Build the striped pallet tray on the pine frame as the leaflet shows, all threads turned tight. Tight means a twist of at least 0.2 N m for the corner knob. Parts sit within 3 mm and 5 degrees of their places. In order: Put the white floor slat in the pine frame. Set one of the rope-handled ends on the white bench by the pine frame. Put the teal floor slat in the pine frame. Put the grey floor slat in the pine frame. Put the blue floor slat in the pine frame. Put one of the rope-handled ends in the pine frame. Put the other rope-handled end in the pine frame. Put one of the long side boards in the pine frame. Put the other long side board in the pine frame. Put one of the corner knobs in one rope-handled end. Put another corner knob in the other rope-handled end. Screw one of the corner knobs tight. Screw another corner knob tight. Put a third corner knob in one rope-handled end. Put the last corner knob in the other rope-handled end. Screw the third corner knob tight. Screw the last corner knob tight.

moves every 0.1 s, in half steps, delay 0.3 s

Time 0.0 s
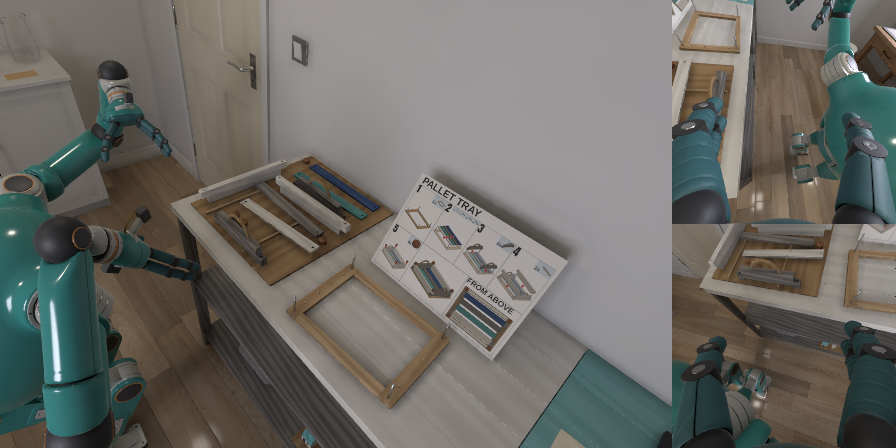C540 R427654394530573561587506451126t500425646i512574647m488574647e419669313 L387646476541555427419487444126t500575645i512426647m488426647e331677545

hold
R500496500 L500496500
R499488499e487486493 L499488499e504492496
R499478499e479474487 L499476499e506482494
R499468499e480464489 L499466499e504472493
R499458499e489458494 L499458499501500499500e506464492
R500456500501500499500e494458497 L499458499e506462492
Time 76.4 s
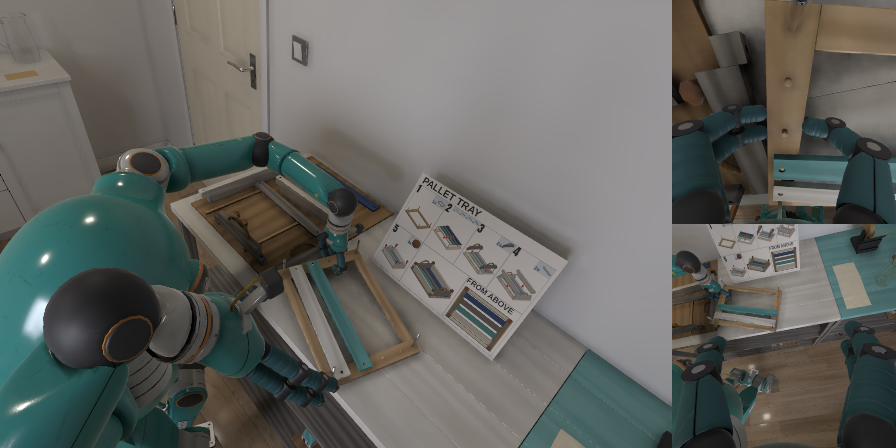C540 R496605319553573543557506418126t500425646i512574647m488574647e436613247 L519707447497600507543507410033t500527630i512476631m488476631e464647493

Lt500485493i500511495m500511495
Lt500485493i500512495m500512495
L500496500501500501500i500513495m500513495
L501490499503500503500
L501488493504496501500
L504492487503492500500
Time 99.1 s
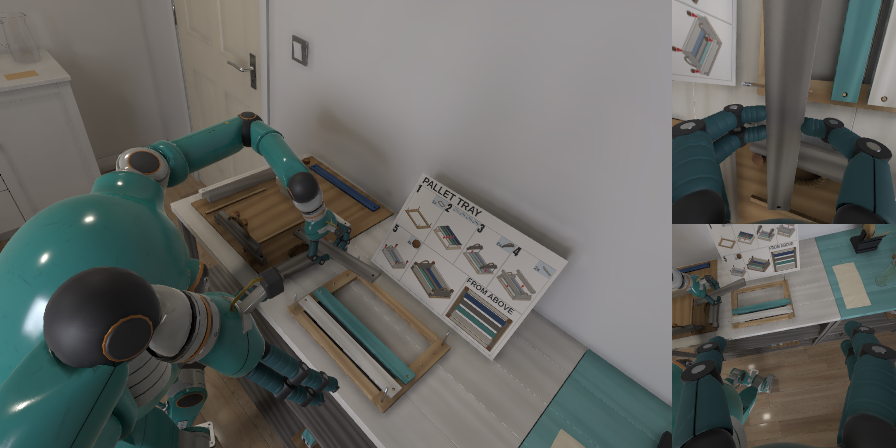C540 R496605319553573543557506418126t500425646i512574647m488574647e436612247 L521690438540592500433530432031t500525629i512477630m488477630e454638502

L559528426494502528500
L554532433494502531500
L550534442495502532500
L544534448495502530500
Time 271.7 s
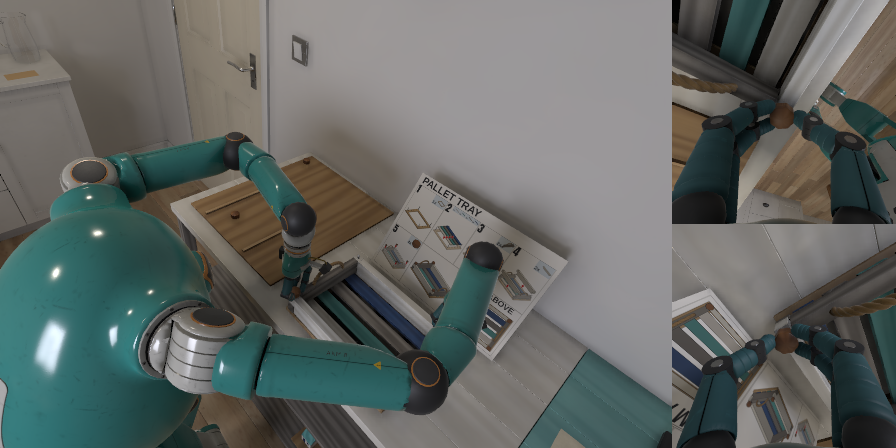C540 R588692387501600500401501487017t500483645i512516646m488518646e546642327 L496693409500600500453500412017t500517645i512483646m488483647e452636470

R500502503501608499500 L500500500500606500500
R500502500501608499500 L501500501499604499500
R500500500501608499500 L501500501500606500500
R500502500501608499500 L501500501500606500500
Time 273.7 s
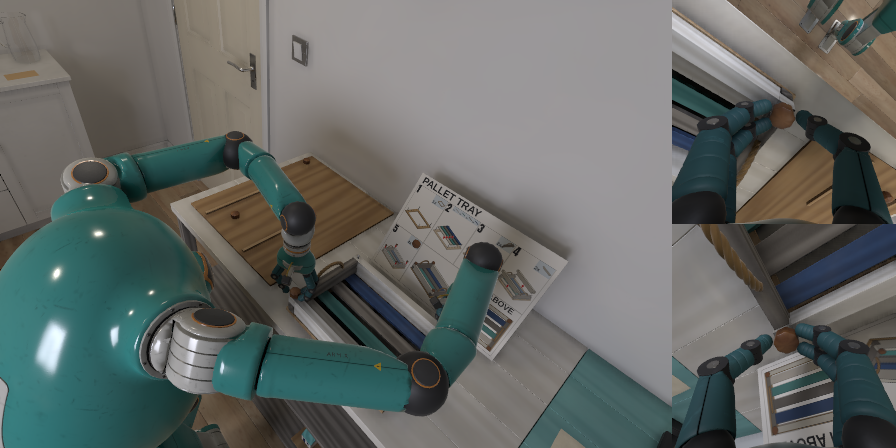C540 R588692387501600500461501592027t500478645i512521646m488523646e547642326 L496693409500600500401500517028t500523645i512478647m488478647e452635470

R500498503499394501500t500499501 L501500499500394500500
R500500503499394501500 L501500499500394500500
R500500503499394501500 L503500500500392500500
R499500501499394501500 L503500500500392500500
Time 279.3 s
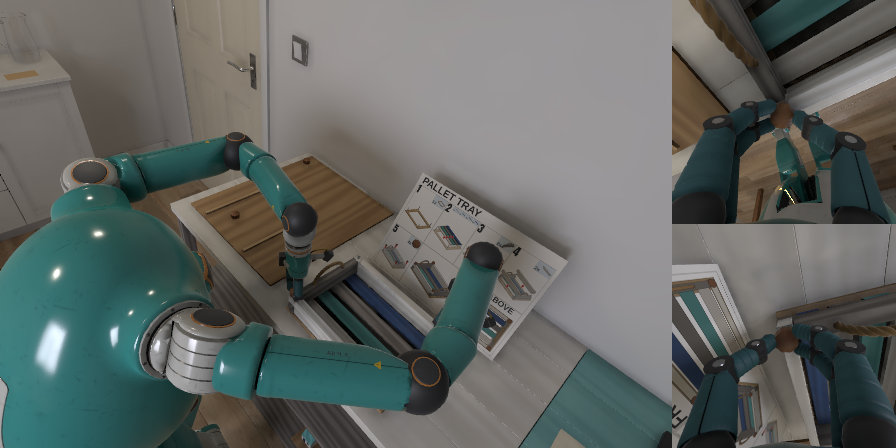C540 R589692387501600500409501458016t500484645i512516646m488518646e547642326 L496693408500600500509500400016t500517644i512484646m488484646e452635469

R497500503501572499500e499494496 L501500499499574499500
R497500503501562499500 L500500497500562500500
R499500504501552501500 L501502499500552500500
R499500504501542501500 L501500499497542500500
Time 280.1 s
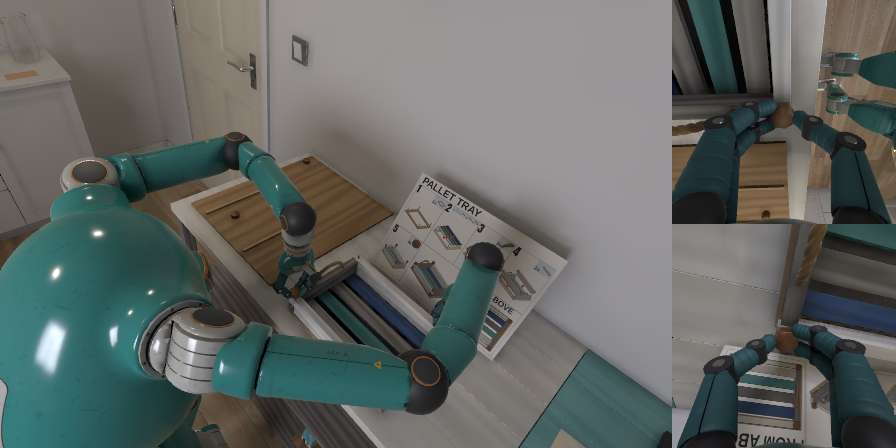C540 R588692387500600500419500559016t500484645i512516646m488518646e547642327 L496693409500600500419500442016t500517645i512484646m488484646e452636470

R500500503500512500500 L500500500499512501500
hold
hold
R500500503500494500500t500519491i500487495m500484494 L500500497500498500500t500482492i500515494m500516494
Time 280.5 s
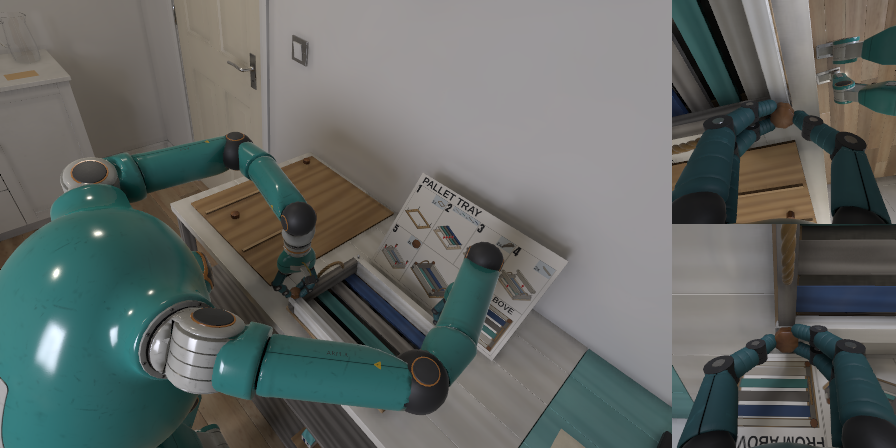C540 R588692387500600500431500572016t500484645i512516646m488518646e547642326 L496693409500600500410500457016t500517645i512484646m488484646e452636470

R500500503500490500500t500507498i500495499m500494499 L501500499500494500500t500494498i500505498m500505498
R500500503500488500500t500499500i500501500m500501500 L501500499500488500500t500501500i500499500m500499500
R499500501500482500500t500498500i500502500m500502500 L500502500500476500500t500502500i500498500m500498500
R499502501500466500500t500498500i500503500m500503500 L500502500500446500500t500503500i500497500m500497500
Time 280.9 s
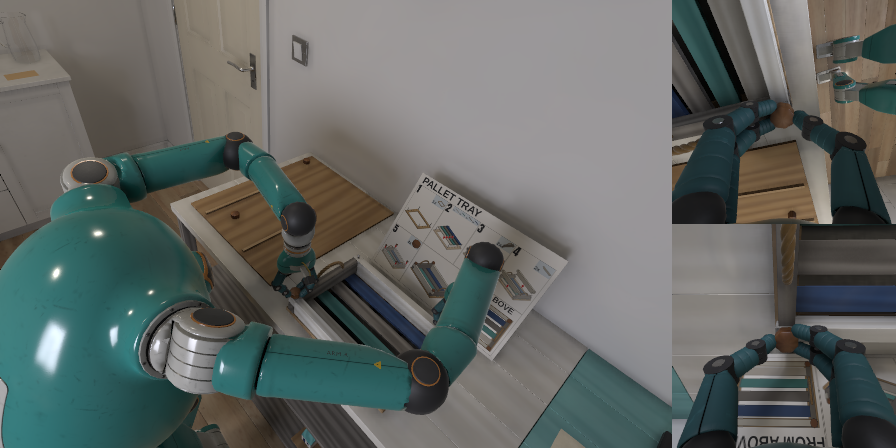C540 R588692387500600500429500571016t500484645i512516646m488518646e547642327 L496693409500600500410500457016t500517645i512484646m488484646e452636470

R500502503500450500500t500497500i500504500m500505500 L503500500500416500500t500503500i500496500m500496500
R500500503500442500500t500493499i500507500m500506500 L503500500500402500500t500506500i500493500m500493500
R499498501500442500500t500493499i500505500 L501500501500400500500m500494500
R500500500500442500500t500495500m500502500 L501500501500402500500i500496500m500496500
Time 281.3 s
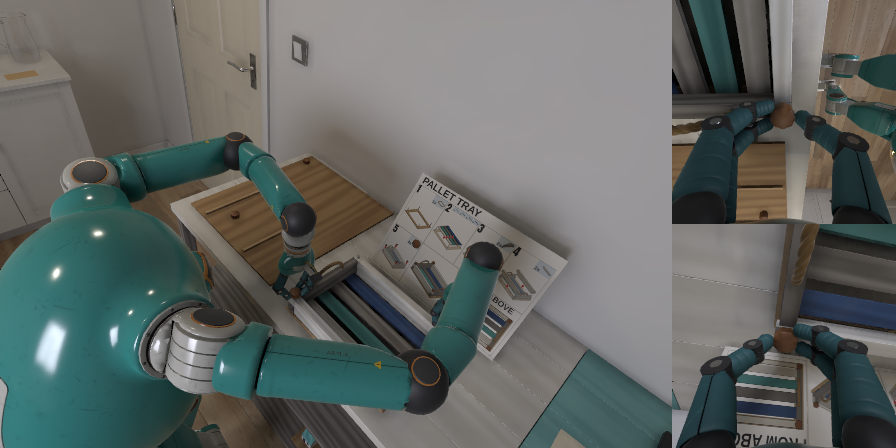C540 R588692388500600500413500550023t500479646i512519646m488521647e547642327 L496693408500600500434500425024t500521645i512481646m488480647e452636469

R500500500500440500500t500499501 L501500501500400500500m500499500
R500500500499442501500 L501500501500400500500e500492500
R499500501499446501500t500501500i500501500 L501500501500408500500
R499500501500466500500 L501498501500442500500
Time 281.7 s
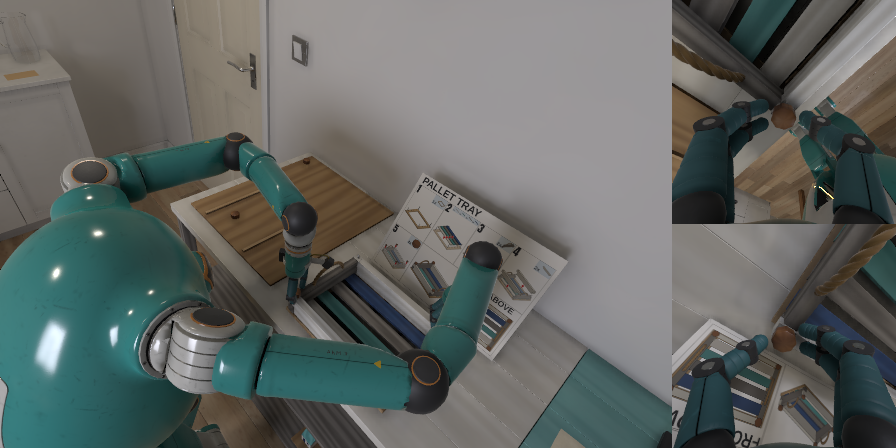C540 R588692388501600500401501513034t500473645i512524646m488525647e547641327 L496693409500600500494500400034t500526645i512475647m488475647e452636469

hold
hold
hold
R501500499t500505500i500496500m500495500 Lt500496500i500505500m500505500
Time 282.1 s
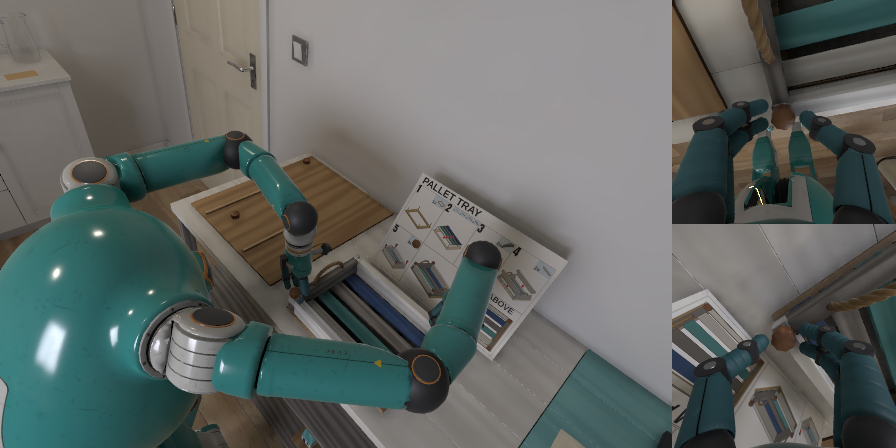C540 R588692388501600500402501481034t500474646i512525646m488525647e547641327 L497693409500600499546499411034t500526645i512475646m488475647e452635470

R503500500 L499502499
R503500500t500505500m500495500 L496502499m500505500
R503500500t500505500i500496500m500494500 Lt500496500i500505500m500505500
Rt500505500i500496500m500495500 Lt500496500i500505500m500505500
Rt500505500m500494500 Lt500496500i500505500m500505500
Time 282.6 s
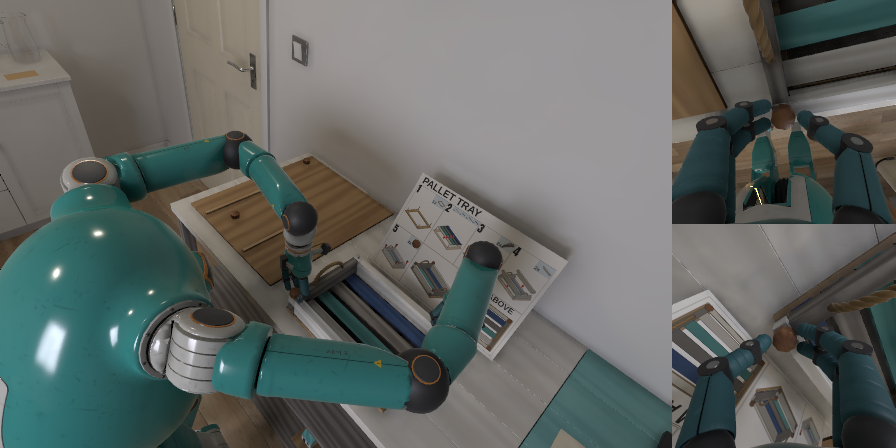C540 R588692388501600500402501481026t500478645i512522646m488521647e547641327 L496693409500600500546499411027t500523645i512479647m488479647e452635470

Rt500500499i500496501m500500499 Lt500501500i500505500m500505500
Rt500505498i500497499m500495498 L500500500t500499500i500501500m500501500
Rt500515494i500490496m500487495 Lt500490496i500507497m500508497
R500500500500502500500t500524489i500484493m500480492 Lt500479492i500514494m500514494
R500500500t500519492i500487495m500484494 L501500499500502500500t500473487i500519491m500520491
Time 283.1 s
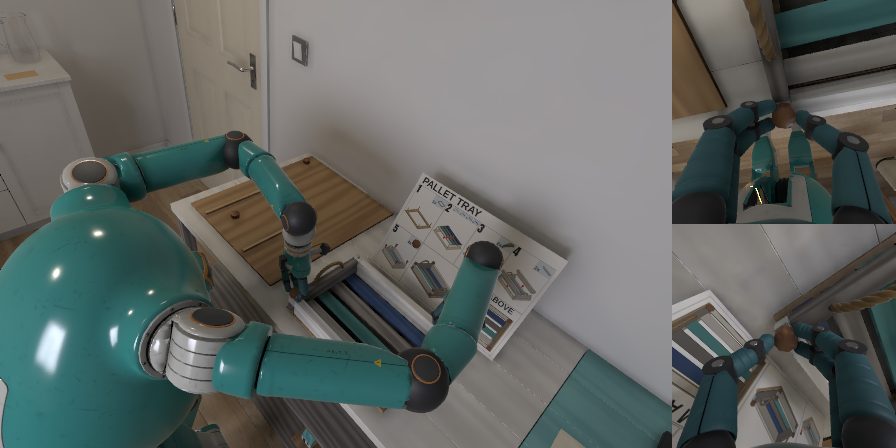C540 R589692388501600500402501481021t500481646i512519647m488519647e547641327 L496693409500600500546500411021t500521645i512483647m488483647e452635470

R500500500500502500500 L500500500500508500500t500475488
R500500500500508500500 L500498500500534500500t500475488i500520492m500520491
R501500499500516500500 L499500499500564500500
R501500499500520500500 L499500499500578500500
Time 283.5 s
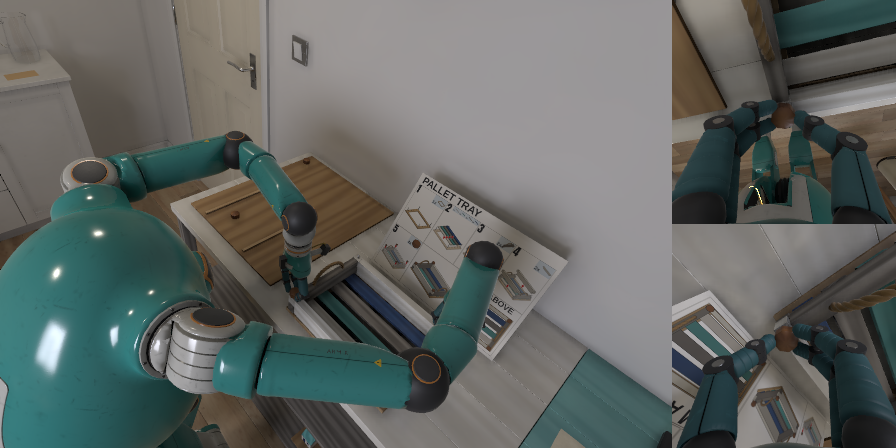C540 R589692388501600500402501482017t500483645i512517646m488517646e547641327 L496693409500600500545499411016t500518645i512484646m488485646e452635470

R501500499500522500500t500519491i500487495m500484494 L499500499500582500500
R501500499500524500500t500521490i500485494m500482493 L497500497500582500500
R501500499500524500500t500524488i500483493m500480492 L497500497500582500500
R501500499500524500500i500482493 L497500497500572500500
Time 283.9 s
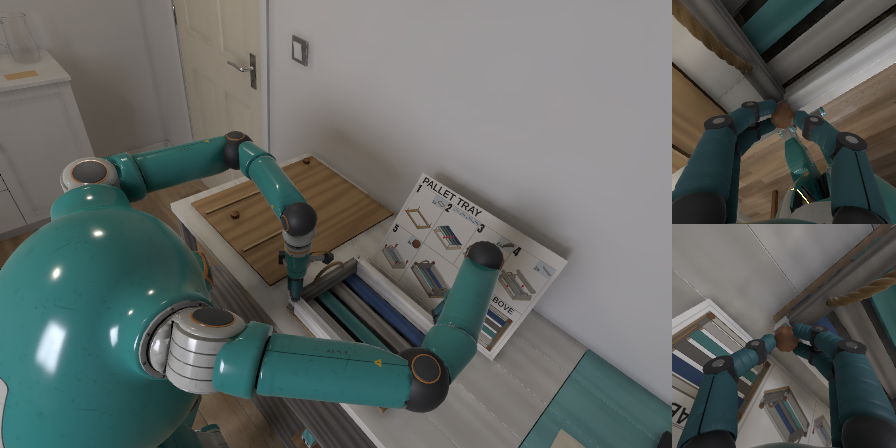C540 R589692388500600500400500496016t500483645i512517646m488517646e547641327 L496693408500600500490500400016t500518645i512484646m488485646e452635469

R501500499500524500500t500524488m500479492 L497500497499562501500
R501500499500524497500i500482492 L497500497499550501500
R501500499500522497500 L496500499497542500500
R501500499500524500500 L496500499499536499500
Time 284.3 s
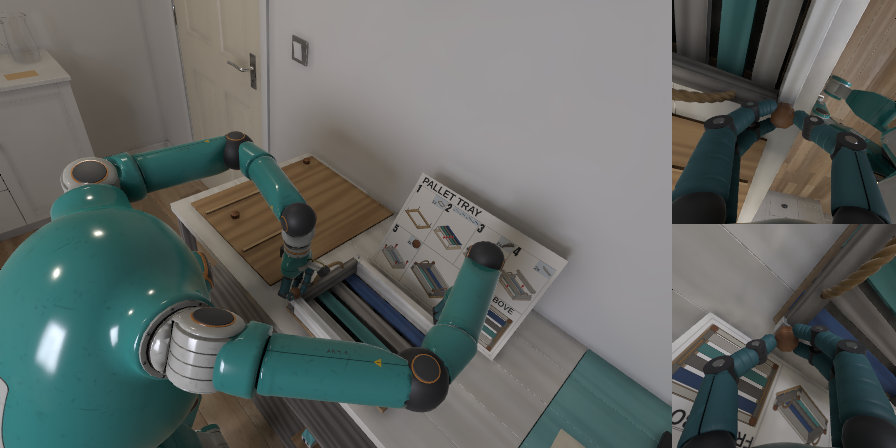C540 R589692388500600500401500512016t500484645i512517646m488517646e547641327 L496693408500600501444501417016t500518645i512484646m488484646e452635469

R501500499500524500500 L496500499500530500500
R501500499500522500500 L496500499501526501500
R503500500500522500500 L499500499500520503500
L497500500499512501500
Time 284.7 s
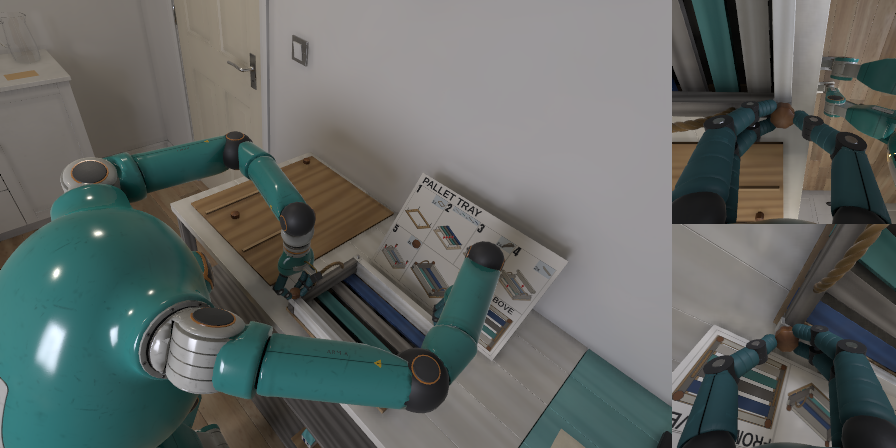C540 R589692388500600500404500529016t500484645i512517646m488517647e547641327 L496693408501600500422501438016t500517645i512484646m488484646e452635470

hold
R503500500500502497500
hold
hold
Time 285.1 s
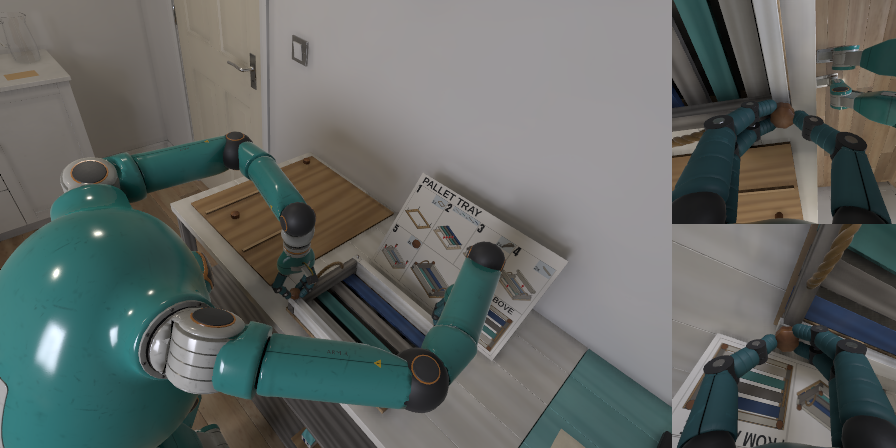C540 R589692388500600500408500539016t500485645i512517646m488518647e547642327 L496693408501600500414500449016t500517645i512484646m488484646e452635470

Rm500478490 L497500500500528500500
L497500500500560500500
L496500501500572500500
R503500500500502500500 L496500501500572503500
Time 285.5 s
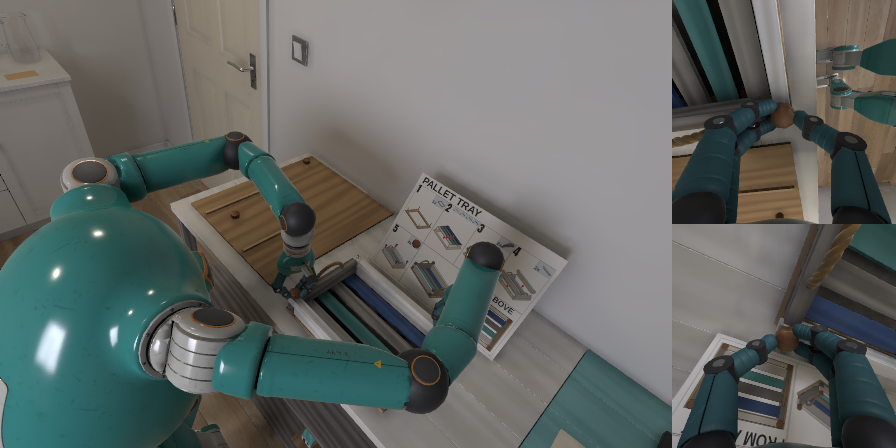C540 R589692388500600500408500539016t500485645i512517646m488518647e547642327 L496693408501600500413500451016t500517645i512484646m488484646e452635470

L494500500500572503500
L494500500500572500500t500477489i500521490m500521491
L496500501500568500500
L496498501500560503500
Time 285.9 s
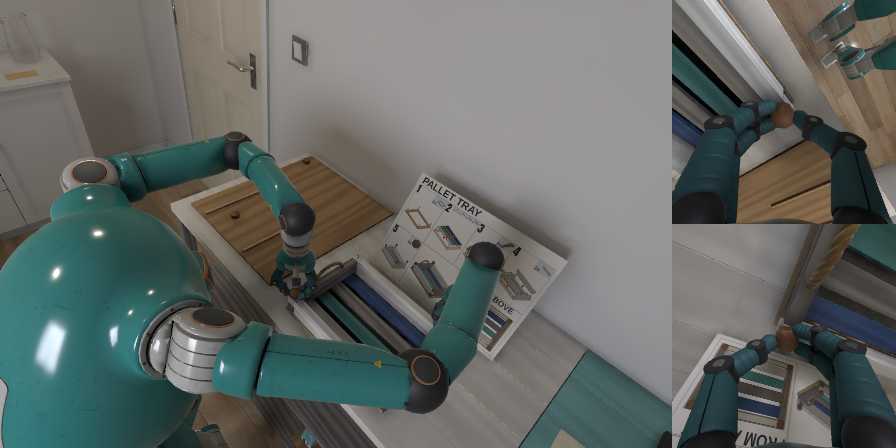C540 R589692388500600500408500540016t500485645i512517646m488518647e547642327 L495693408500600500400500503016t500517644i512484647m488484646e452636470

L494500500500550503500
L494500500500542500500
L494498500500534500500
L494498500500530503500
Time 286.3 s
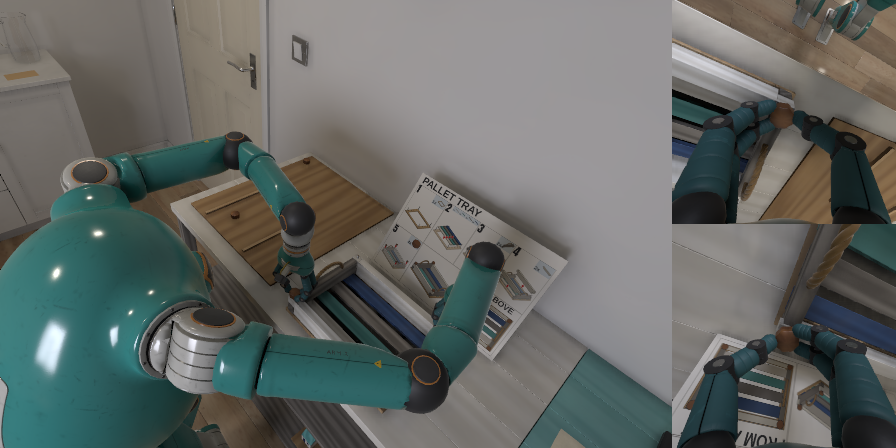C540 R589692388500600500408500540016t500485644i512517646m488518647e547642327 L495693409500600500413500549016t500517644i512484646m488484647e452636470

L496500501500526503500
R503500500 L494500500500522500500
L493498501500512500500
hold
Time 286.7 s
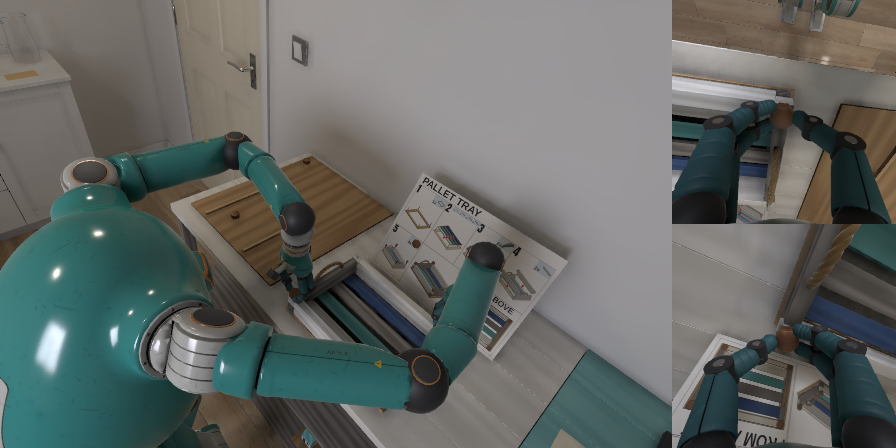C540 R589692388500600500408500540016t500485644i512517646m488518647e547642327 L495693409500600500428501570016t500517644i512484646m488484647e452636470

L494500500
hold
R500500500500500500500 L500500500500500500500
hold
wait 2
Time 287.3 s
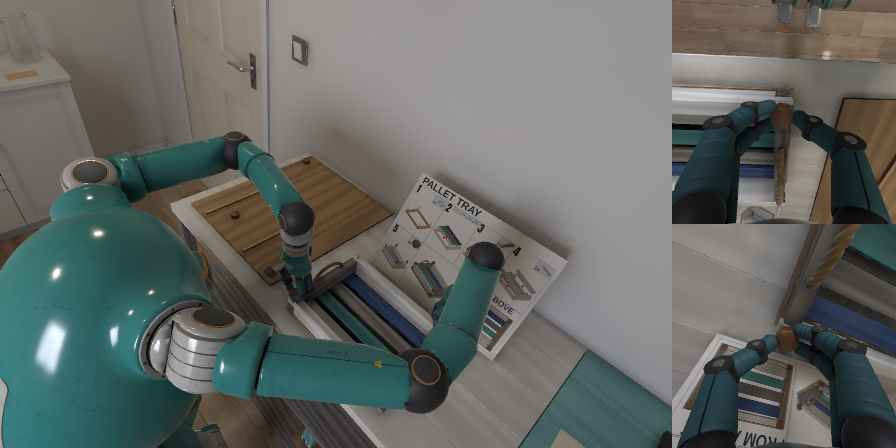C540 R589692388500600500408500540016t500485644i512517646m488518647e547642327 L495693409501600500434501575016t500517644i512484646m488484647e451636470

R500500500500500500500 L500500500
hold
hold
hold
R500500500500500500500t500521490m500478491 Lt500479490i500520491
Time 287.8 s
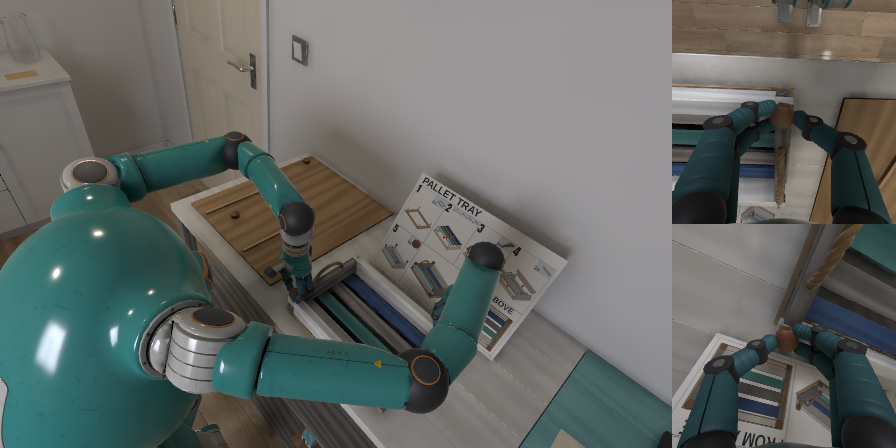C540 R589692388500600500408500539016t500485644i512517646m488518646e547642327 L495693409501600499434501575016t500517645i512484646m488484647e451636470

R501500499499494499500t500511496i500491497m500489497 L497500500500498500500t500489496i500510496m500510496
R503500500499488499500t500499500i500501500m500500501 L494498500501494501500t500501500i500500501m500500501
R503500500499488499500t500498500i500502500m500502500 L494498500500488503500t500502500i500498500m500498500
Rt500497500i500502500m500502500 L496500499500476503500t500503500i500498500m500498500
R501502499500498500500t500496500i500502500m500503499 L497502500500444500500t500504500i500497499m500498499
Rt500493500i500505500m500505499 L499500499500414500500t500506500i500494499m500495499
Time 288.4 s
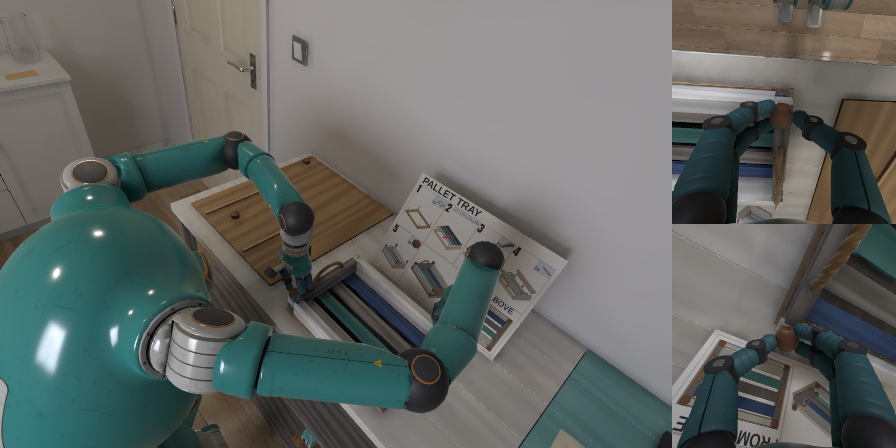C540 R589692388500600500406500533018t500484645i512519646m488519647e547642327 L495693409501600500431501573019t500518645i512482647m488482647e451636470

Rt500493500i500506500m500505499 L501500499501402501500i500493500m500495499
Ri500506500m500505499 L503500497501398501500t500504501m500495499
Ri500501500m500502500 L501500499500398500500i500498501m500498500
R499498501500498500500m500500501 L501498499500398500500
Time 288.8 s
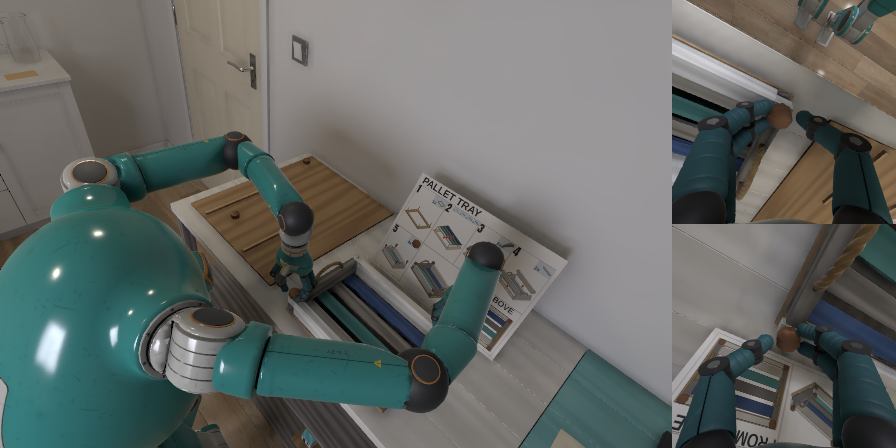C540 R589692388500600500405500531028t500478645i512523646m488523646e547642327 L495693409500600500405500532028t500523645i512478646m488477647e451636470

L503500500500398500500i500501500m500501500
Rm500499500 L503500500500398500500
Rt500499501 L503500500500398500500
L503500500501398499500
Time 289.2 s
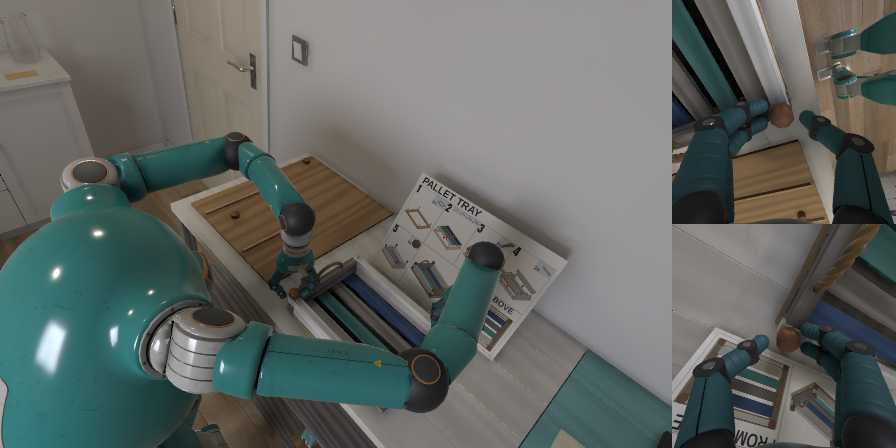C540 R589692388500600500405500530034t500475645i512526646m488526647e547642327 L495693408500600500410500456034t500526646i512474647m488474647e452636470

L503500500501398499500
R500500500500498500500 L501500501500398500500
L501498501500396500500
L501500501501398501500
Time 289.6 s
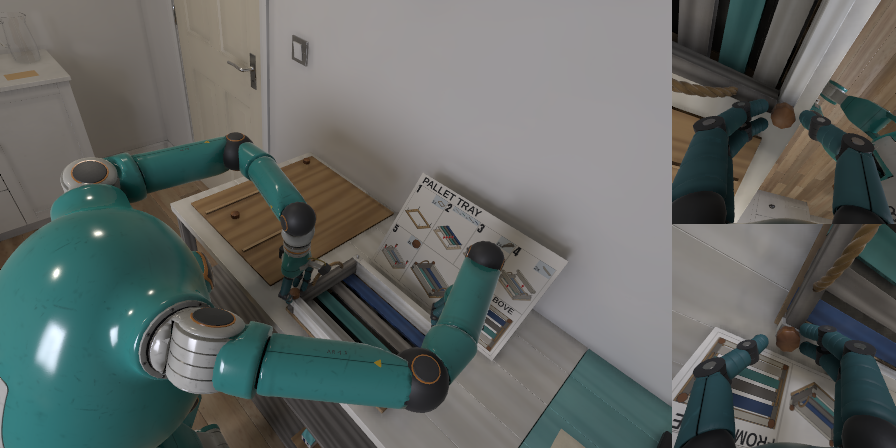C540 R589692388500600500405500530034t500474646i512525646m488525646e547641327 L496693408501600500466500406034t500526646i512475647m488475646e452636470

L501500501500398500500
L500500503500406500500
L500500503500442500500
L501500501500480500500
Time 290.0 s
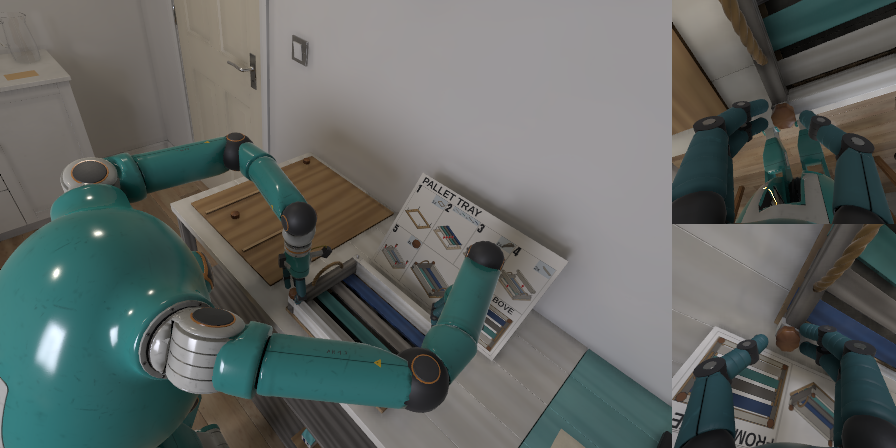C540 R589692388500600500404500529035t500474646i512525646m488525646e547641327 L496693408500600500543500410034t500526646i512475647m488475646e452636469

L500500500500496500500
hold
hold
Rt500505499i500497500m500496500 Lt500495500i500504500m500504500
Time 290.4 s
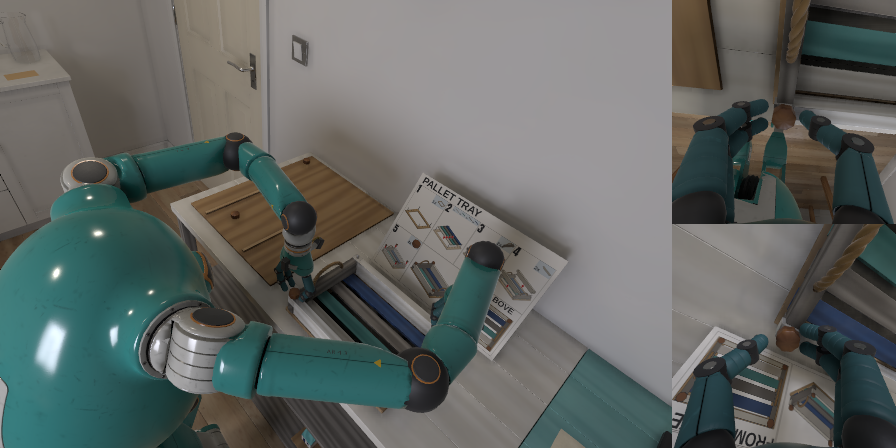C540 R589692388500600500404500529035t500474646i512525646m488525646e547641327 L496693409500600500572499430034t500526646i512475647m488475646e452636470

Rt500506499i500496500 L500500497t500494500i500505500m500505500
Ri500496500m500496500 Li500505500
Rt500504500i500496500m500496500 Lt500494500i500505500m500505500
Rt500504500i500496500m500496500 L499500499500502500500t500494500i500505500m500505500
Ri500496500m500501500 Lt500499500i500505500
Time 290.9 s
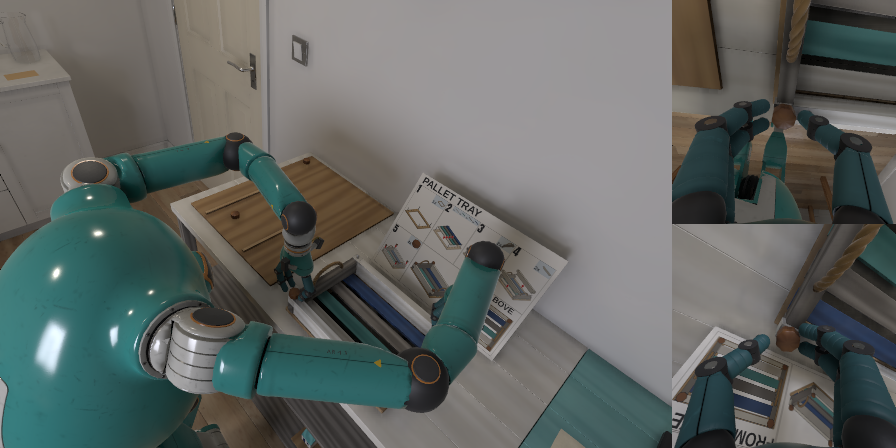C540 R589692388500600500404500529029t500477645i512523646m488523646e547641327 L496693409500600500572500430028t500523646i512478647m488477646e452636470

R500500500t500504500i500501500m500501500 Li500505500m500505500
Rt500504500i500501500 Lt500493497i500504498m500503499
R500500500500502500500 Lt500482493i500511496m500510497
Rt500504499i500495499m500496499 Lt500474488i500516493m500515493
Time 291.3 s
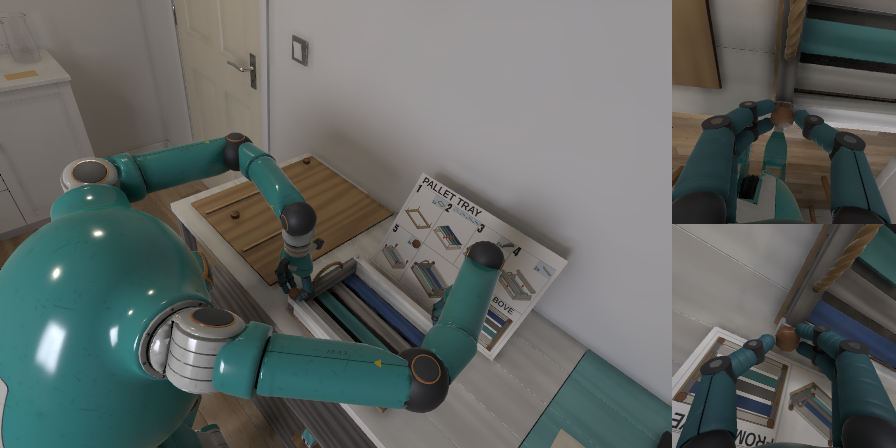C540 R589692388500600500404500529022t500482645i512520647m488521647e547641327 L496693408501600500571499430020t500519646i512482647m488482647e452636470

Rt500513494i500486496m500488496 L500500500i500517493m500516493
Rt500521489i500479492m500480493 L499500501500506500500t500474487i500519492m500518492
Rt500523488i500479492m500481493 L499500501500534500500t500474487m500519492
R500500500500498500500t500524488i500479492m500481494 L500500500500564500500
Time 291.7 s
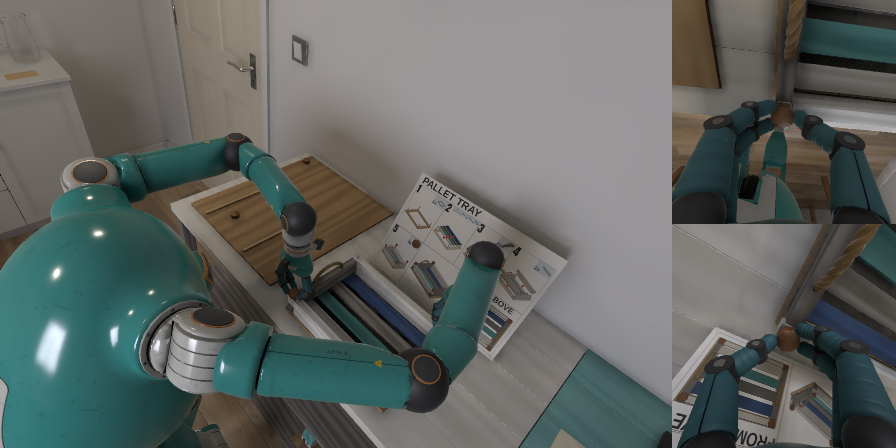C540 R589692388500600500405500530020t500484645i512520647m488521647e547641327 L496693408500600500571500430016t500517645i512484646m488483646e452636470

Rm500482493 L499500499500580500500
Rt500523488 L497500500500582500500
L497500500500582500500
L497500500500582500500
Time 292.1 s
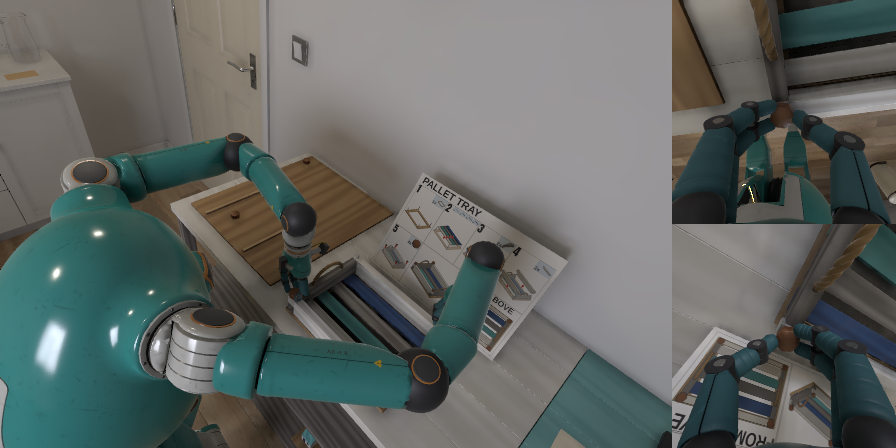C540 R589692388500600500404500530016t500485644i512518646m488518646e547641327 L496693408500600500544500410016t500517645i512484646m488484646e452636469

L500500500500574500500
L500500500500562500500
L499500501500550500500
L499500501500542500500
